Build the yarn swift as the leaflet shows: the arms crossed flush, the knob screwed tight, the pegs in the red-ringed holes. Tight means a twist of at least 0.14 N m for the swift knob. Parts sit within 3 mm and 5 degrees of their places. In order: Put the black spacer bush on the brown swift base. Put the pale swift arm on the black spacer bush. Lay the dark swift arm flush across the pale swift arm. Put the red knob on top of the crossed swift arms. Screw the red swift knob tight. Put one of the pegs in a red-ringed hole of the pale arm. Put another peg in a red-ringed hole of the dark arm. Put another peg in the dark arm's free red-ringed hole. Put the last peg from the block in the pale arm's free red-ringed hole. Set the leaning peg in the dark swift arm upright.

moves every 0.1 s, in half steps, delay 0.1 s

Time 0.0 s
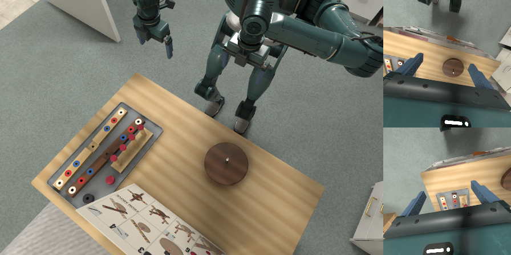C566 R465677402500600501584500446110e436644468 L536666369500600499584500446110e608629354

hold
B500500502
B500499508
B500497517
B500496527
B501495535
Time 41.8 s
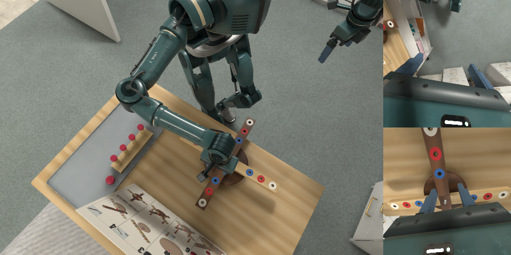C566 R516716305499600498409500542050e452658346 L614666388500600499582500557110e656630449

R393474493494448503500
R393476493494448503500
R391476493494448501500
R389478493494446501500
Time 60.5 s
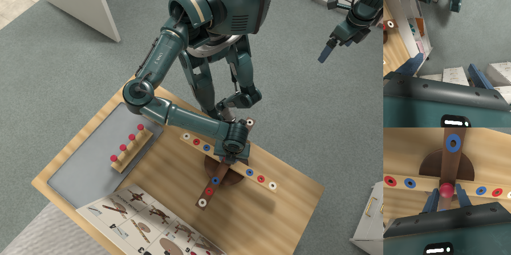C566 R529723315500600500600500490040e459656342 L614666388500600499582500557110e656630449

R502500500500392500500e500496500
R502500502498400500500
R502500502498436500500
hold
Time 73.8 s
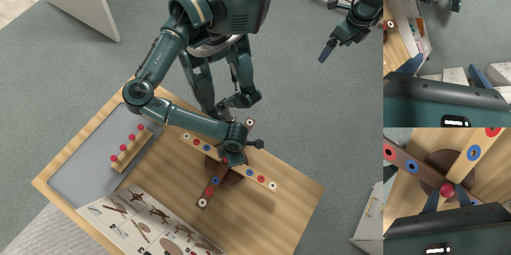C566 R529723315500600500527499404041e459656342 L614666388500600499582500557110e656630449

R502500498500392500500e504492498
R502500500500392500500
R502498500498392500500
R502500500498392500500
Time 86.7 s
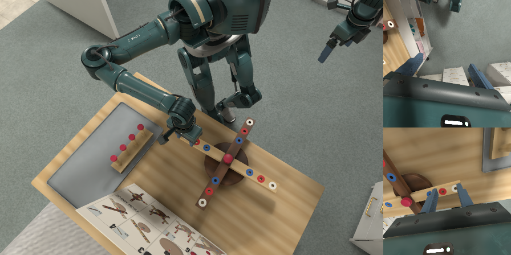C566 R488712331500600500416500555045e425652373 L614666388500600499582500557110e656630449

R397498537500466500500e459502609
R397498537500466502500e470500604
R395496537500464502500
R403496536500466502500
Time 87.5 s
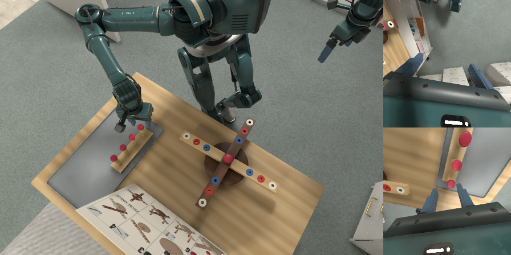C566 R449710345500600500401500512045e415651413 L614666388500600499582500557110e656630449

hold
hold
hold
R500514498
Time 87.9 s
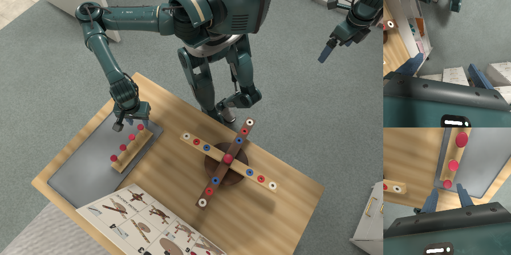C566 R448710345500600500401500510045e415651414 L614666388500600499582500557110e656630449

R500528498e500508496
R500536498
R500536498
R498532500
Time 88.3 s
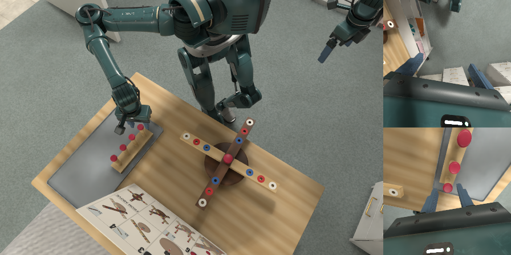C566 R448716345500600500401500510045e415652413 L614666388500600499582500557110e656630449

R500526500
R500514500
hold
R500500500
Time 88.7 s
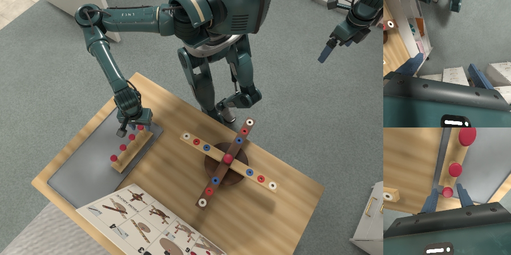C566 R448720345500600500401500510045e415652412 L614666388500600499582500557110e656630449

R500500500500500500469
hold
hold
hold
hold
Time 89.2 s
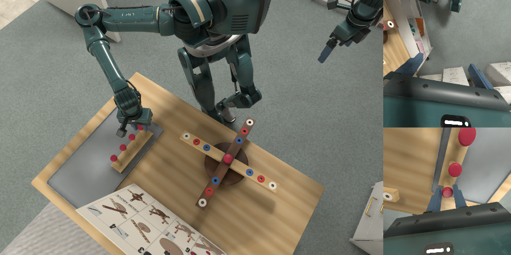C566 R448721345500600500401500510024e415652412 L614666388500600499582500557110e656630449

hold
R500498500
R500486500
R500472500
R500460500e500506504
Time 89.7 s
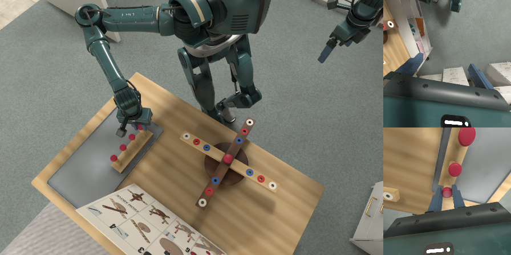C566 R448719345500600500401500510023e415652412 L614666388500600499582500557110e656630449

R500454500
R500458500
R500468502
R500482500
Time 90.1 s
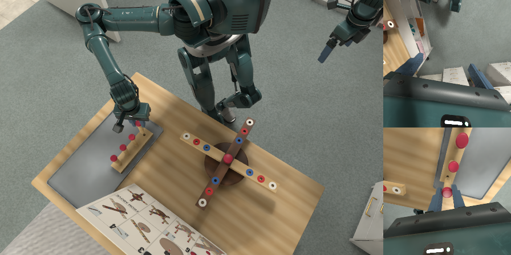C566 R448710345500600500401500510023e415652413 L614666388500600499582500557110e656630449

hold
R500500500
hold
R504498500
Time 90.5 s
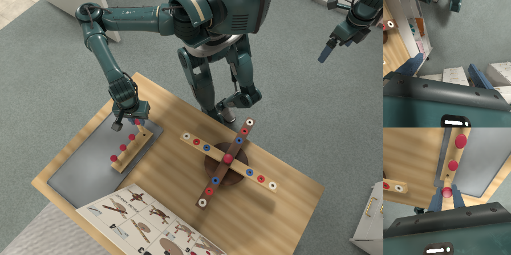C566 R448708345500600500401500510023e415652413 L614666388500600499582500557110e656630449

R519492492500494500500
R540486482500486500500
R565478471500478500500
R585470463500472500500e509506413
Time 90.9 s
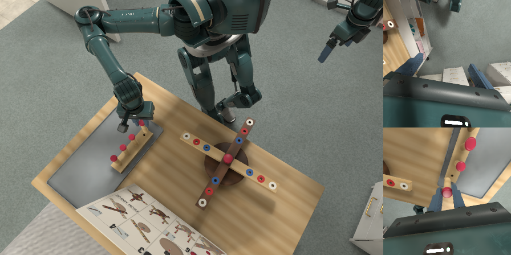C566 R454706342500600500400500503023e415651409 L614666389500600499582500557110e656630449

R592468460500470500500e518508400
R594468460500468500500e527504395
R594470460500468500500
R596472460500470500500
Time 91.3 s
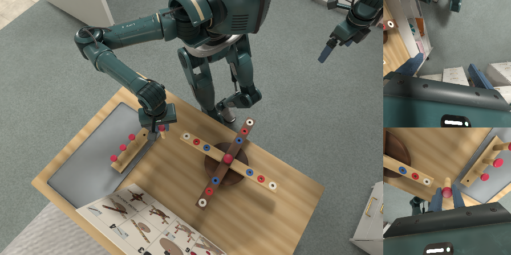C566 R473699334500600500402500480023e418652389 L614666388500600499582500557110e656629449

R596476460500470500500
R596478458500468498500
R596482458500468498500
R598484460498468500500
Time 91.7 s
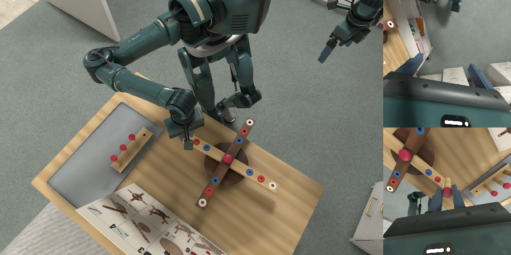C566 R494694325500600501409500458023e429652367 L614666388500600499582500557110e656630449

R598488460498468500500
R596492458498468500500
R598498458500468500500e586494439 Le500500500
R598502458500470498500e587492447
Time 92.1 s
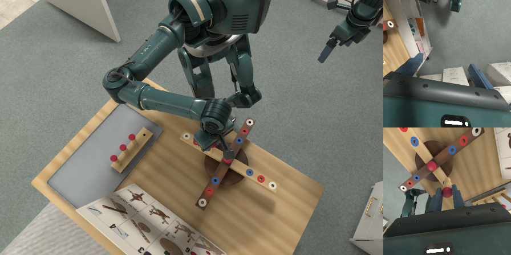C566 R515692316500600500422500437023e446652349 L614666388500600499582500557110e656629449

R596506458498470498500
R596514458498468500500
R596518458498470500500
R598518458498470498500
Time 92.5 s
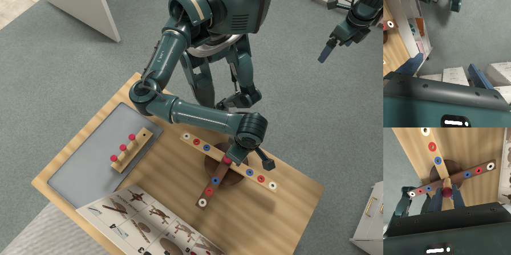C566 R537694307499600500439500421023e466651339 L614666388500600499582500557110e656629449

R594520458500468498500
R587524461500470500500
R558532474498476500500
R527534485498484498500
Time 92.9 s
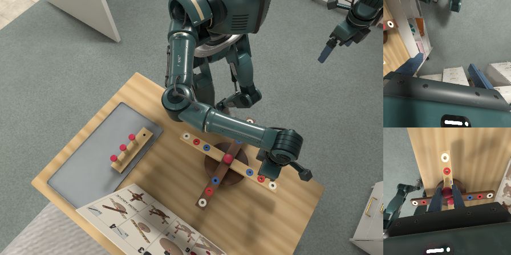C566 R556699299499600501458501409023e488652334 L614666388500600499582500557110e656629449

R505522493498492498500
hold
R500500500
hold
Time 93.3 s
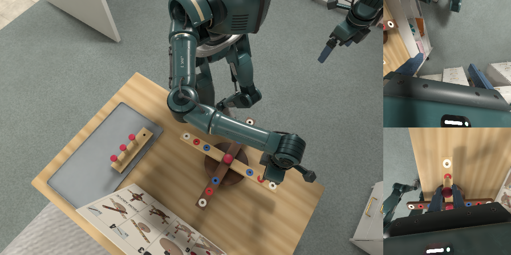C566 R558702298500600500463500407023e492654334 L614666388500600499582500557110e656629449

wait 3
R500508498
R500516498
R500518498
R502516500
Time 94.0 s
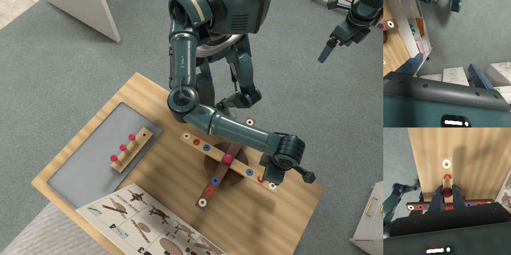C566 R558704298500600500462500407023e492655334 L614666388500600499582500557110e656629449

R502514500
R500516500
R500516500
R500514500
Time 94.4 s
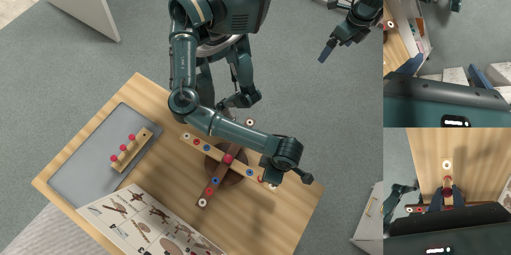C566 R558707298500600500463500407023e492656334 L614666388500600499582500557110e656629449

R500508500
hold
hold
R500500500500500500514
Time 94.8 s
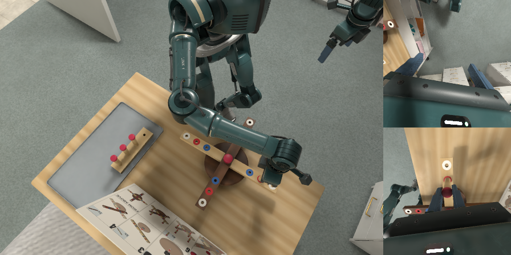C566 R558709298500600500463500407023e492657334 L614666388500600499582500557110e656629449

hold
hold
hold
R500496500
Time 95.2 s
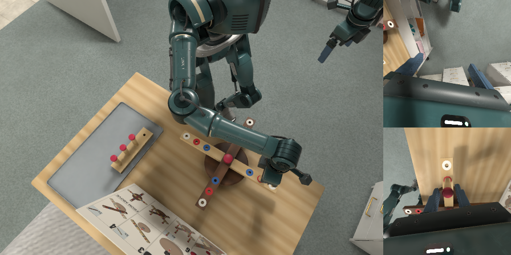C566 R558709298500600500463500407037e492657334 L614666388500600499582500557110e656629449

R500474500
R492454503500498500509
R463450512500492500500
R428462521500486500500
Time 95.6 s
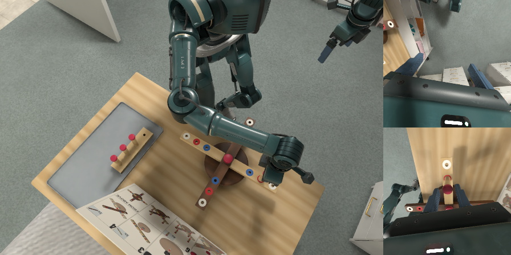C566 R558706298500600500463500407037e491655334 L614666388500600499582500557110e656629449

R405484530500482500500
R397502535500480502500
R393512535502480502500
R393514535502480500500
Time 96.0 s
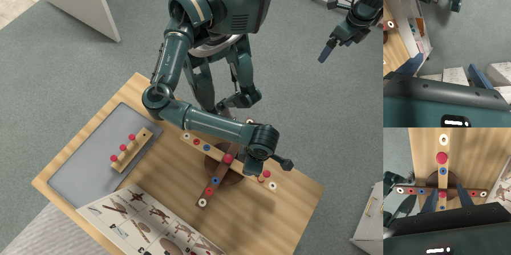C566 R542699303500600499473499404046e472654337 L614666388500600499582500557110e656630449

R393512535500478500500
R393512535500478502500
R391512533502480502500
R393512533502480502500
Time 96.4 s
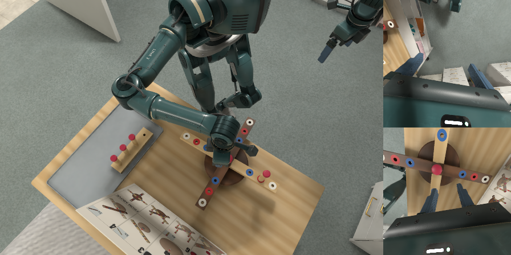C566 R516702311500600499490499400046e450655347 L614666388500600499582500557110e656630449

R393512535500478500500
R395512535500478500500
R393510535502480502500
R395510533502480502500e440490584
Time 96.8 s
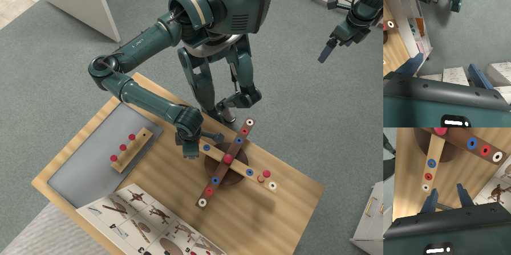C566 R493705319500600499506499400046e432653363 L614666388500600499582500557110e656630449

R393512535500480500500e447494592
R395512535500480500500e455494593
R393510535500480502500e465490590
R395510533500478502500e473490587
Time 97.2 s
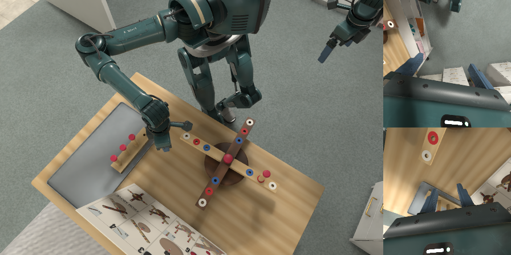C566 R470707326500600500521500402046e420651383 L614666388500600499582500557110e656630449

R395512533500478502500e480492582
R399510532500480500500e486494578
R420508526500484500500e492496559
R445506518500490500500e496498539
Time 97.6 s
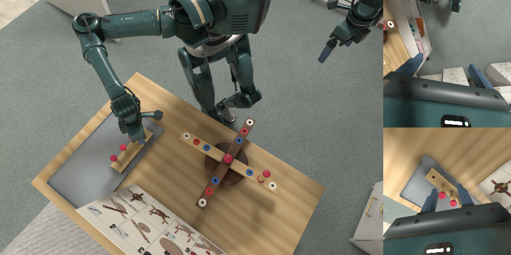C566 R448709333500600500536500407046e416649402 L614666388500600499582500557110e656629449

R471502509500494502500
R490500503
hold
hold
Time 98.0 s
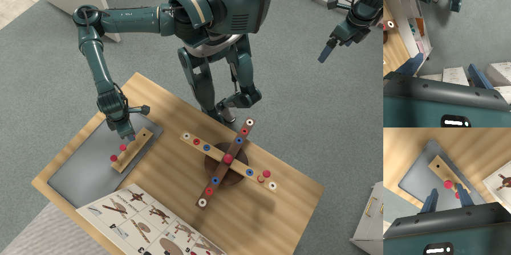C566 R440710336500600500541500409046e415649407 L614666388500600499582500557110e656629449

hold
R502514496
R501530494
R499538494
R498536496
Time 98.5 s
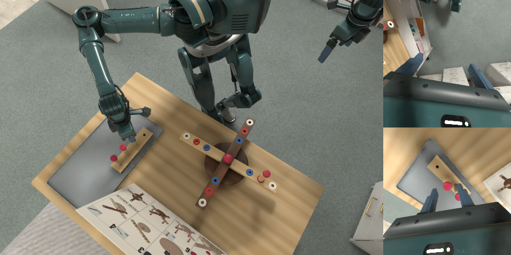C566 R441713335500600500541500409046e415649406 L614666388500600499582500557110e656629449

R500532498
R500526500
R500516500
hold
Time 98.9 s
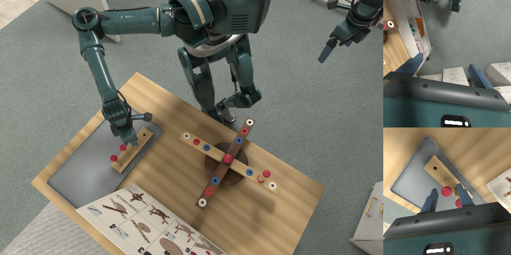C566 R440720335500600500541500409046e415649404 L614666388500600499582500557110e656629449

hold
R500500500500500500468
hold
hold
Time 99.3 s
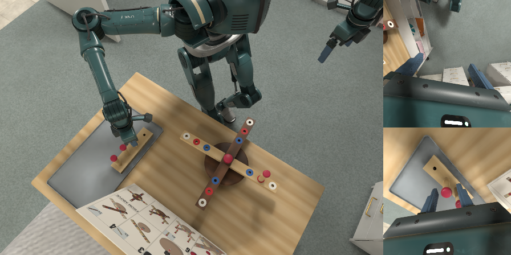C566 R440721335500600500541500409040e415649404 L614666388500600499582500557110e656629449

hold
hold
hold
R500498500
R500486500e499508506
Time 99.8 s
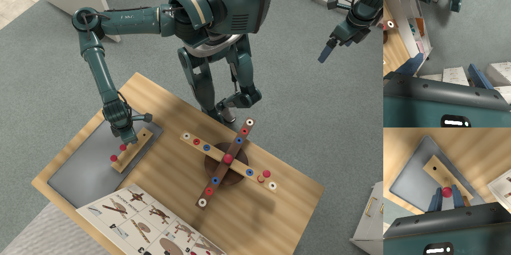C566 R440721335500600500541500409023e415649404 L614666388500600499582500557110e656629449

R500472502
R500460500
R500454500
R500458500
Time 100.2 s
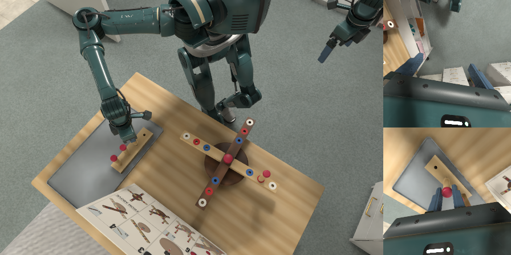C566 R440715335500600500541500409023e415649405 L614666388500600499582500557110e656629449

R500466502
R500480500
hold
hold
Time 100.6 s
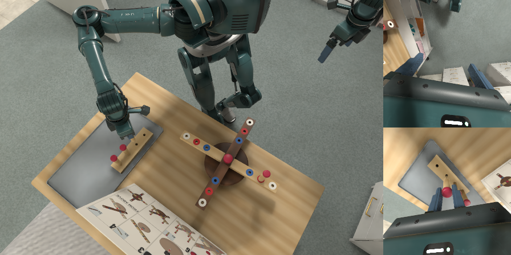C566 R440708335500600500541500409023e415648406 L614666388500600499582500557110e656629449

hold
R520492502
R545484506
R571474507e502504478
